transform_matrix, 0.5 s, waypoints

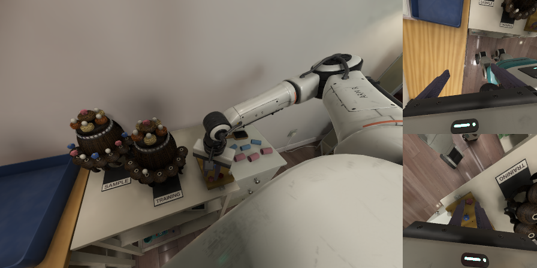R 339 -228 96, 0 1 -100, 83 55 0, 30. L 207 309 511, 0 0 -100, 0 -100 0, 128. Base. Head -34 45. Camera 137 -45 596, 59 -39 -71, -56 -83 0
right matrix: -0.550 0.835 0.000 0.339 0.835 0.550 0.006 -0.228 0.005 0.003 -1.000 0.096; gripper: 0.030
left matrix: 1.000 -0.001 0.000 0.207 -0.001 -1.000 -0.001 0.309 0.000 0.001 -1.000 0.511; gripper: 0.128
base: 0.000 0.000 0.000
head: -0.593 0.787

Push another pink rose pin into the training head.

right matrix: -0.551 0.835 0.001 0.339 0.835 0.551 0.005 -0.229 0.003 0.004 -1.000 0.066
left matrix: 1.000 -0.001 0.000 0.208 -0.001 -1.000 -0.001 0.309 0.000 0.001 -1.000 0.512
